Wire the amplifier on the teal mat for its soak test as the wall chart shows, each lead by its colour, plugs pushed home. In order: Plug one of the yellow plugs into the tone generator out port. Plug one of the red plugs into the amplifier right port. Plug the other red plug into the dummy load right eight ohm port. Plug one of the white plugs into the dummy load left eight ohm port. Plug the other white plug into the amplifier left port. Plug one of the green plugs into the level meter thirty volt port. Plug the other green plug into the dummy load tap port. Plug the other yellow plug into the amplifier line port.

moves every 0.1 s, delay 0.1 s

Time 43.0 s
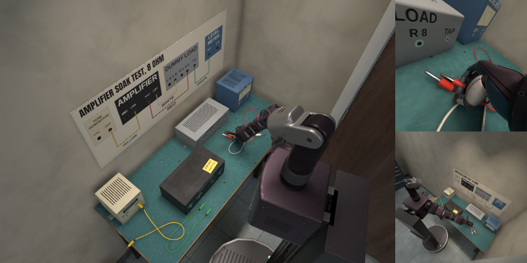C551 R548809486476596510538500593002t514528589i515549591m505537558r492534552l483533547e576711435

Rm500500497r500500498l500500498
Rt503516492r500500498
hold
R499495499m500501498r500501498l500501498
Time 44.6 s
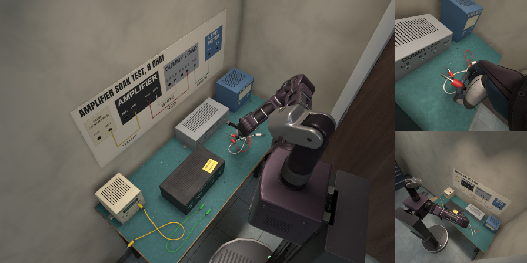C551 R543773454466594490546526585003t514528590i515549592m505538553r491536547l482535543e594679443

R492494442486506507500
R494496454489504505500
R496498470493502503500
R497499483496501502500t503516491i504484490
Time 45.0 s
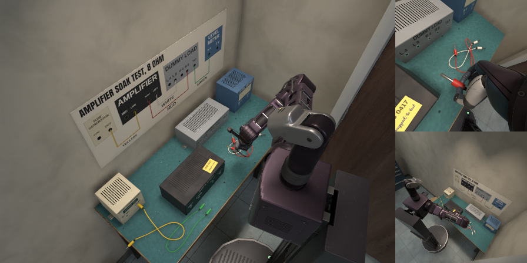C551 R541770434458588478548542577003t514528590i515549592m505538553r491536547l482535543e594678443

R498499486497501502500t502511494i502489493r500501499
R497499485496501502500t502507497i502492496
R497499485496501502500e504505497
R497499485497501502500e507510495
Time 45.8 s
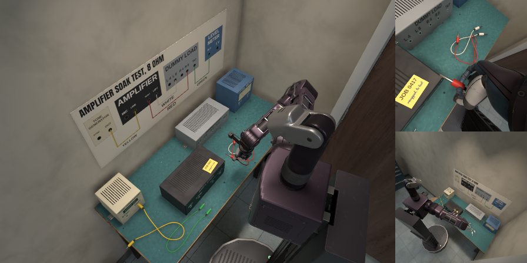C551 R539770421452583471548552570003t514527590i517549592m505538553r491536547l482536543e597684441

R493521449490505507500e524556466
R493530451491505507500e526562453
R494538457492504506500t502509496e524560444
R494543464493504505500t502510495i501490494e519553440
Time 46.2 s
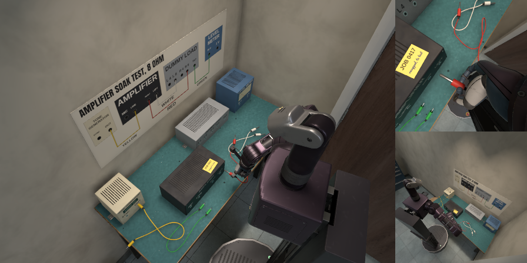C551 R536779402443574464547565559003t514527590i517549592m505538553r491536547l482536543e606704428

R493545474494503504500t502512494i501488493e511543445
R493542484496502503500t502514493i501487492e503533455
R494532494t503516492i501485490
R495520500t504517490i502484489
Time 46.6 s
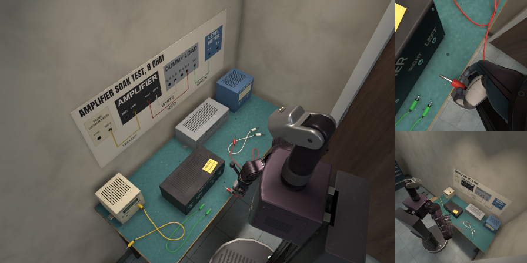C551 R533796393438568461546572552003t514528590i517549592m505538553r491536547l482536543e611723406

R497510501
Rt503514493i502486492
R499500499t502509496i502491495
Rt502508497i501492496
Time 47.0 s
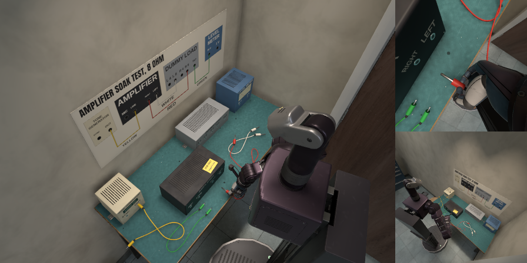C551 R533800393438568461546572552003t515528590i516549592m505538553r491536547l482536543e610726403

hold
hold
hold
hold
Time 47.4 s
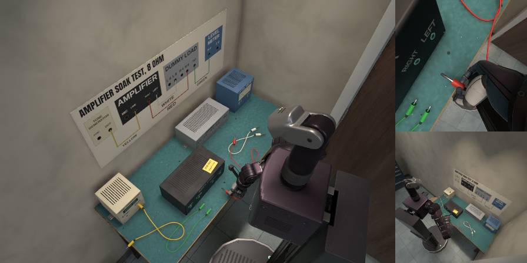C551 R533800393438568461546572552004t515527590i515549592m505538553r491536547l482536543e610726403

R497500502
R493499504
R489499508501499501500
R485499510
R483499512502499502500
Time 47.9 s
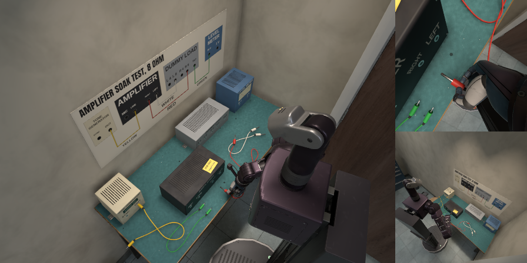C551 R530800395437568461545572553004t515527590i515549592m505538553r491536547l482536543e608726404

R483498512
R487499510501499501500
R491499507501499501500
R493500504
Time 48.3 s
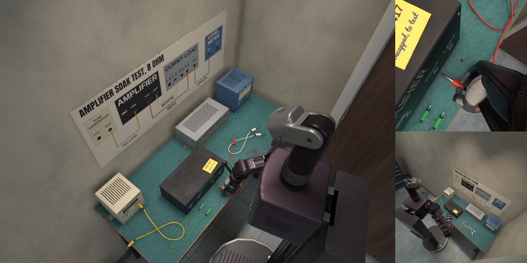C551 R524799400437567461543572555004t515527590i515549592m505538553r491536547l482536543e604728406

R493500504
R493500504
R493499504
hold
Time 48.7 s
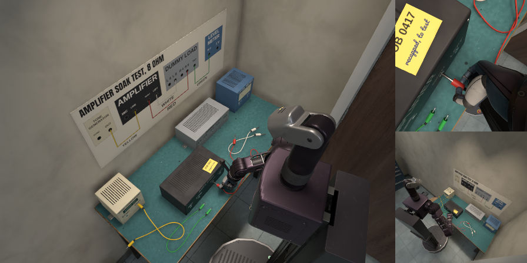C551 R522799402436567462542572555004t515527590i515549592m505538553r491536547l482536543e602728407

R498500501
hold
hold
hold
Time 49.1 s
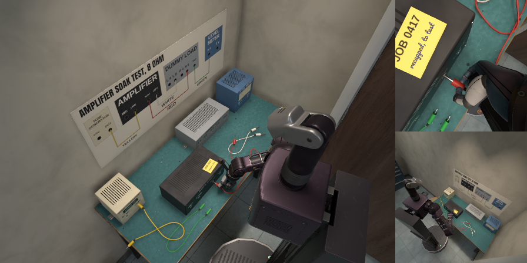C551 R521799402436567462542572555004t515527590i515549592m505538553r491536547l482536543e601729407

R496500501t501510495i502491495
R494500503
R492500505
R491499506t502512494i502488493e492500507
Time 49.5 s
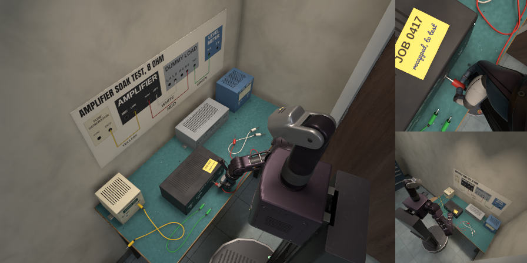C551 R520799403436567461542572555003t514527590i516549592m505538553r491536547l482536543e600729408

R489499507t503514493i503486492
R489499506t503516491i503484490
R488498507500500500500t504518490i503483488
R487498508t505520488i504481486
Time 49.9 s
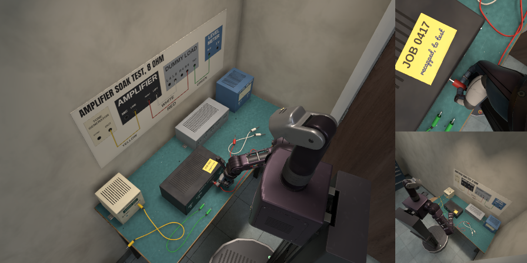C551 R518799405437567461543572555003t512528590i515549592m505538553r491536547l482536543e598729409

R485499510i505480486
R486499509
hold
hold
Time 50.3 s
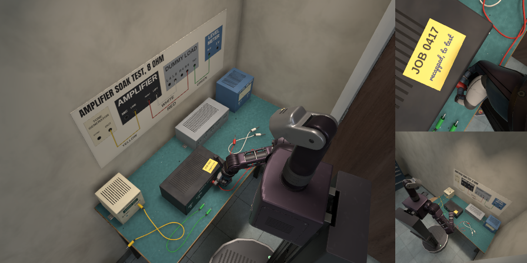C551 R516799406437567461543572554003t512528590i515549592m505538553r491536547l482536543e596730410

R492498504t504515492i503484490
R493498503t501505498i501494497
R495499502t500499500i500501500
R496499500t500496500i499503500
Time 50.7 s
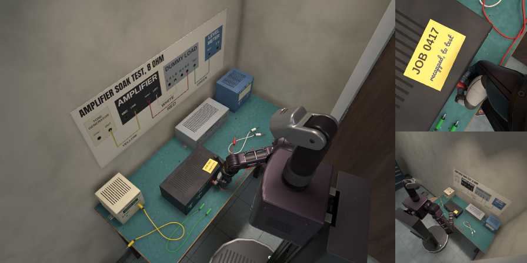C551 R516799407436567462543572555004t511528590i515551592m505538553r491536547l482536543e596730410

R499499498t500494500i499504499
R502499496t501492502i499507499m500499504r500498503l500498502
R504497497t502496501i499506499m500500505r500499503l500499502
R505493499i500504500m500498507r500498506l500499504
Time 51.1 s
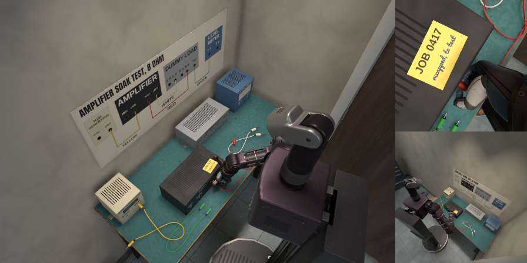C551 R516798406436567461542572555014t512521591i514557592m505538556r491535549l482534544e597729410

R509485500t502501500i500501500m500499506r500500504l500499502
R513476500i500499500r500500502l501498503
R515465499m500500503r500500502l501499503
R515457497l501500503e518473518
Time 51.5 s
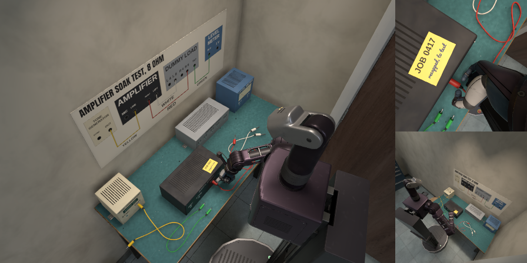C551 R521789407436567462543572555013t514522591i514558591m505537562r491535552l482533548e603724413

R511453497i500499500l500500502e514472520
R506454498r500500502e509475519
R501462498e504481515
R499474498
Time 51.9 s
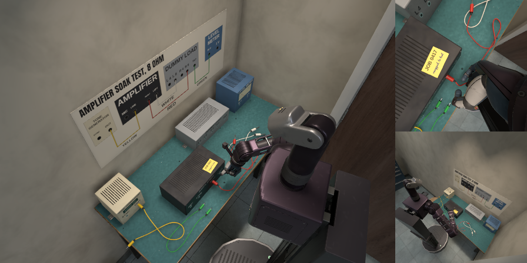C551 R524771406436567462543572555012t514522591i514557591m505536562r492534555l482533550e607714420

R499488499r500499501
hold
hold
hold
hold
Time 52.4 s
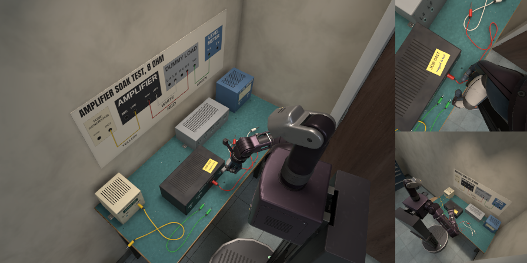C551 R524768406436567461542572555012t514522591i514557591m505536562r492533556l482533550e607713421

hold
R498500500
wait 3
B499498502
B497492510
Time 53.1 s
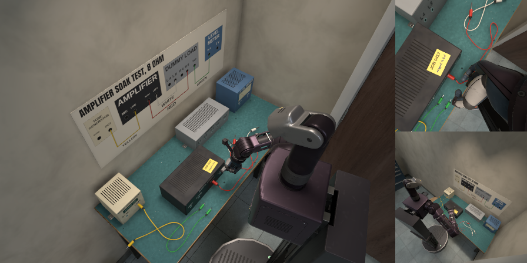C551 R524768406436567461542572555012t514522591i514557591m505536562r492533556l482533550e607713421

B494483521
R501500501 B491475533
B488466544
B485459554
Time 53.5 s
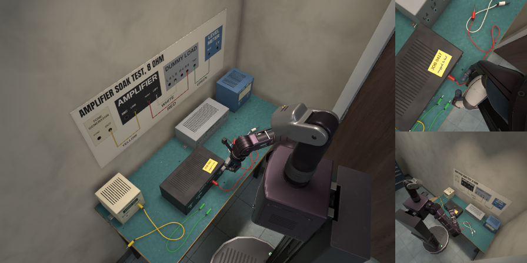C551 R524768408439567458539572557012t514522591i514557591m505536562r492533556l482533550e606713428

B483453562
B482447569
B481444573
B480440578
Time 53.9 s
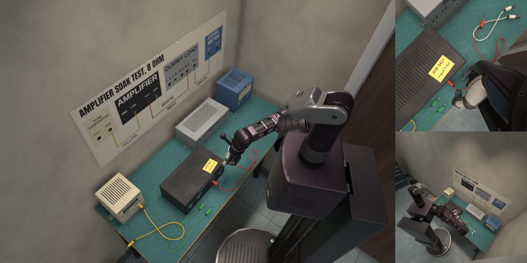C551 R525768415448567447527572564012t514522591i514557591m505536562r492533556l482533550e599713455

B480438580
B481439579
B481440579
B481443575
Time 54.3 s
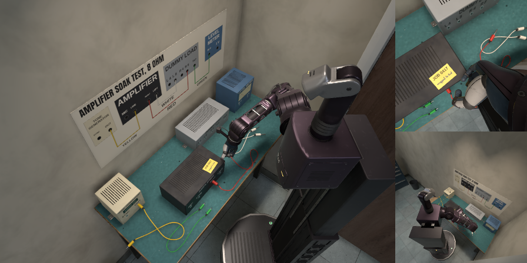C551 R523768424462567436511572568012t514522591i514557591m505536562r492533556l482533550e586713479

B482447569
B484452562
B486458554
B487465545
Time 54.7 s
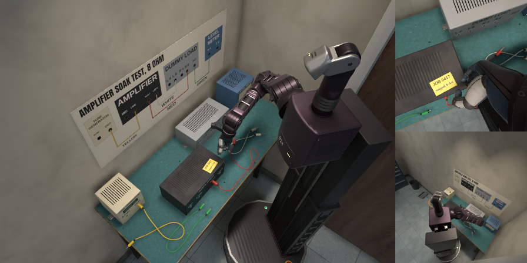C551 R519768431475567430498572569012t514522591i514557591m505536562r492533556l482533550e572713496

B490474535
B493483523
B497492511
hold
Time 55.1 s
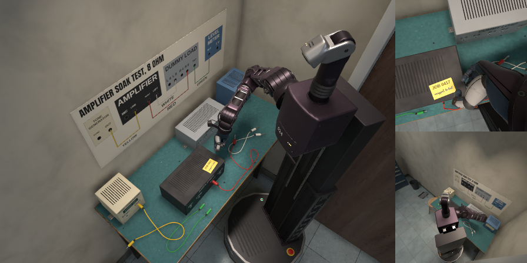C551 R517768434482567428492572569012t514522591i514557591m505536562r492533556l482533550e566713502

hold
hold
hold
R500500503501497500500
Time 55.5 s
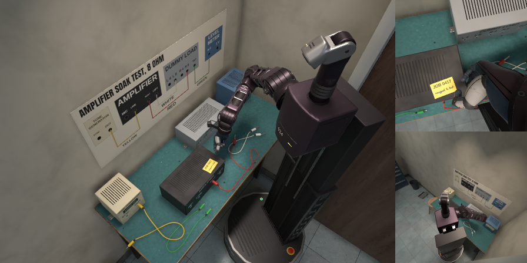C551 R517768433482567428492572569012t514522591i514557591m505536562r492533556l482533550e565713502

R501499504501492500500
R502498506503486500500
R503498509504481500500
R503498511504477501500
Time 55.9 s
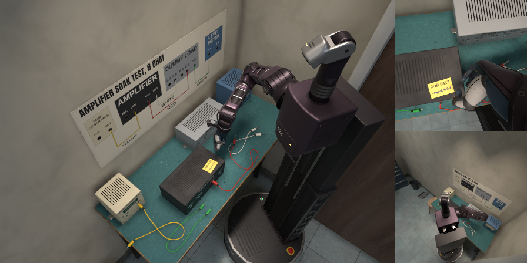C551 R518768435492569428482570569012t514522591i514557591m505536562r492533556l482533550e562707506

R503498511504475501500
R504499509504475502500
R504499507504474503500
R505500506504474503500
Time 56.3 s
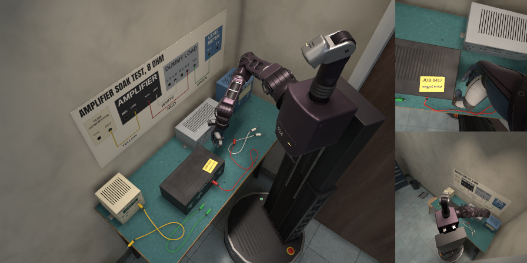C551 R520768440514573433458566562012t514522591i514557591m505536562r492533556l482533550e556696509

R505500506504474503500
R504500506503475503500
R504500506503475504500
R505501506503474504500
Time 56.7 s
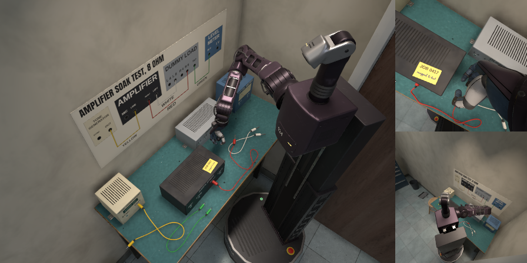C551 R522768443531576443437561548012t514522591i514557591m505536562r492533556l482533550e552690510

R505502506502474504500
R505503506501475504500
R505504506501475504500
R506504506501475505500
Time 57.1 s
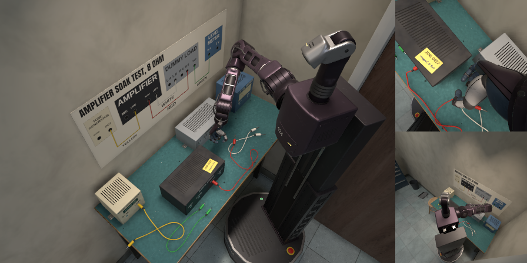C551 R525769447544580459421556524012t514522591i514557591m505536562r492533556l482533550e548684511

R506504506501474505500
R506505506500474505500
R506505506500475504500
R506505506499475504500
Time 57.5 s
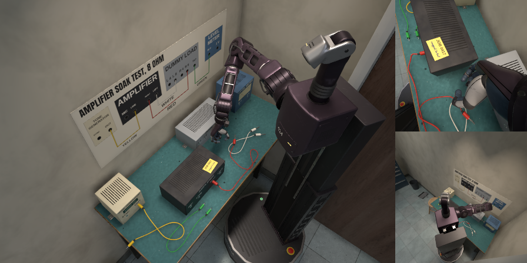C551 R527771450550584479413549490012t514522591i514557591m505536562r492533556l482533550e546680511

R506505506499475505500
R506505506498474505500
R507505506498474504500
R507505506498474504500
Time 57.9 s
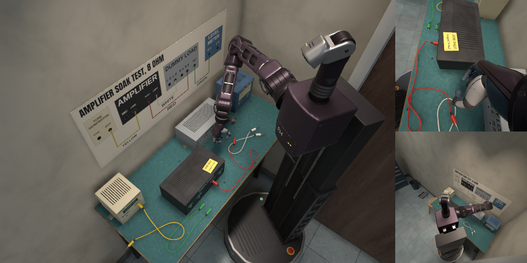C551 R530773454549587496420543459012t514522591i514557591m505536562r492533556l482533550e545678510

R507505506498475504500
R507505506497475503500
R507505506497474503500
R507505506496474503500
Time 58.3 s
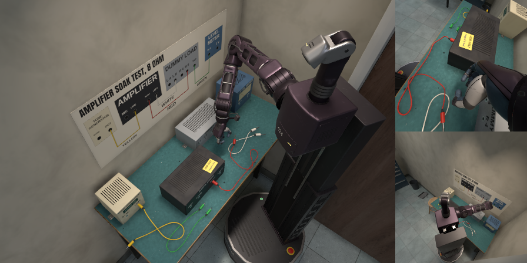C551 R532775457545589507434539435012t514522591i514557591m505536562r492533556l482533550e545678510

R508505506496474503500
R507505506496474502500
R507505506496474502500
R507505506496474502500
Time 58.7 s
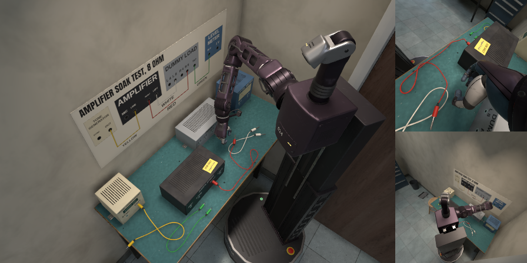C551 R535777460537591517460532414012t514522591i514557591m505536562r492533556l482533550e545679510

R507505506496474501500
R507505506495474500500
R507505506495474500500
R508505506495474500500
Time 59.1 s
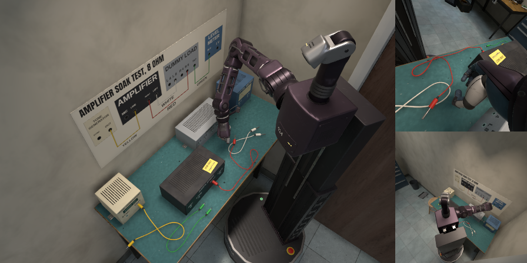C551 R537780463528593523493526404012t514522591i514557591m505536562r492533556l482533550e546682510

R507506507496474500500
R506507507496474499500
R507508507496474499500
R507509506496474498500
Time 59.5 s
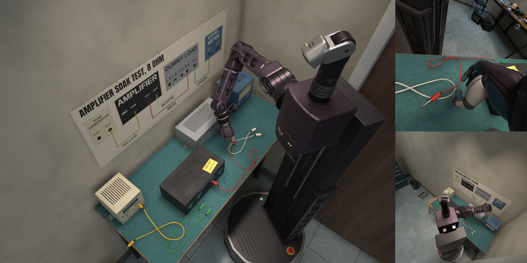C551 R540782466520595525528519406012t514522591i514557591m505536562r492533556l482533550e548686510

R507509507496474498500
R506510507497474497500
R506510507497474497500
R506510506497475497500
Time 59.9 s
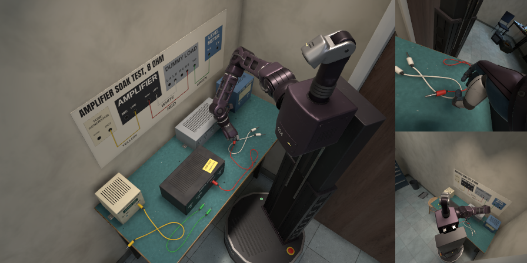C551 R543787470512596526564512424012t514522591i514557591m505536562r492533556l482533550e550695508

R506510507497475497500
R507511507498474496500
R507512506498475496500
R506512506498476496500e493513491
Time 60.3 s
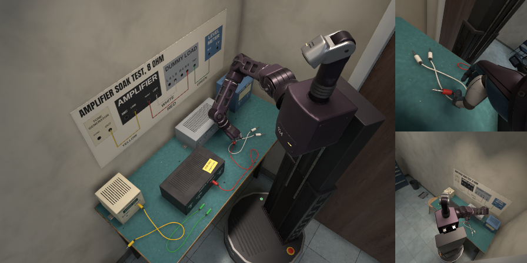C551 R545790473508596525584506447012t514522591i514557591m505536562r492533556l482533550e550700506

R505511506499478496500e489508492
R503508504500483497500e490505493
R503506502500489498500e494504495
R502503501500494500500
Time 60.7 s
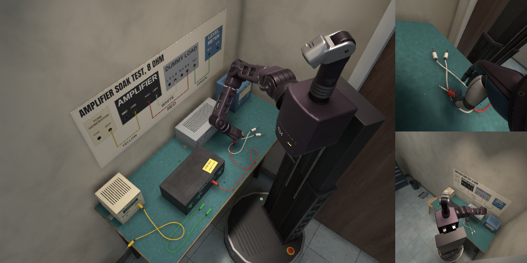C551 R547795476506597525597500476012t514522591i514557591m505536562r492533556l482533550e546705502

R501501500500498500500
hold
hold
hold
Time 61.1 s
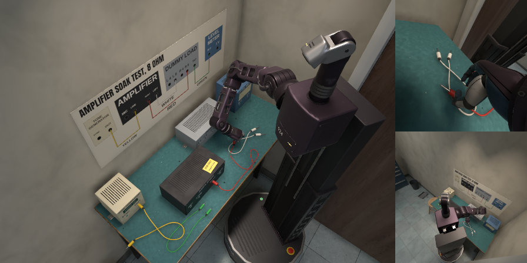C551 R547796476505597525598500479012t514522591i514557591m505536562r492533556l482533550e546705502

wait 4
R501499498
hold
R501500499
hold
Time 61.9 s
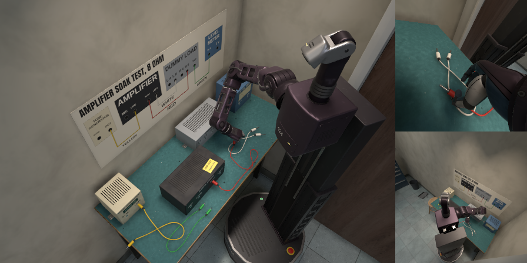C551 R547796476505597525598500479012t514522591i514557591m505536562r492533556l482533550e546705502

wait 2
R500503498502500500500
R499507497504500499500
R498514496507501498500e493516487
R498519496509502498500e489519482
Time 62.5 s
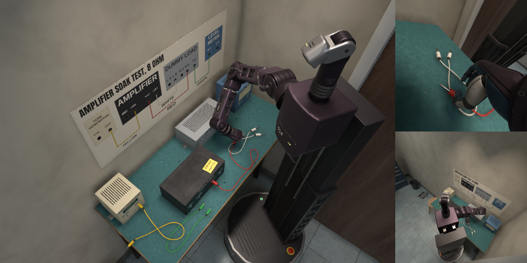C551 R547797476506596528598500479012t514522591i514557591m505536562r492533556l482533550e546707501

R498522496509501498500e488519480
R499521496507500499500e491517482
R499516498504500500500e493512487
R500511499502500500500e496507492
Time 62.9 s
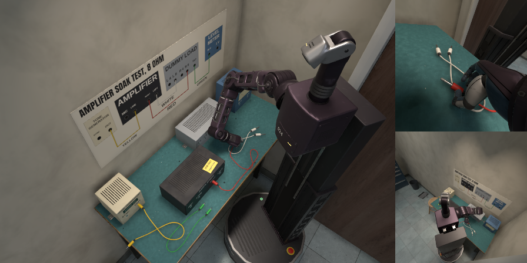C551 R547806475509592539597500478012t514522591i514557591m505536562r492533556l482533550e541716492

Re497503496
R500502499
hold
hold
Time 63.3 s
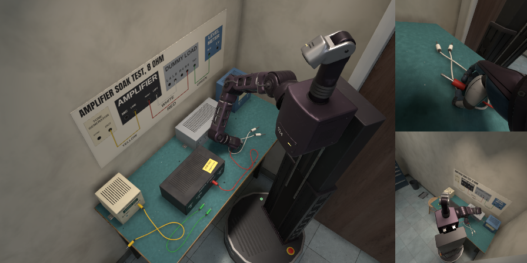C551 R546808475509591539597500478012t514522591i514557591m505536562r492533556l482533550e541716491

hold
Rt501505500i501495500
hold
Ri501495500
Ri500495500
Ri500495500
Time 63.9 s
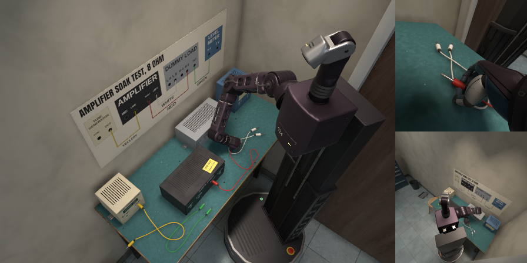C551 R546808475509591539597500478006t515526591i515553592m505536562r492533556l482533550e541716491

Rt500497500i500499500
Rt500504497i501495497m500500499r500501499
Rt501511493i502489493m500500497r500500497l501500498
Rt502516491i503485490
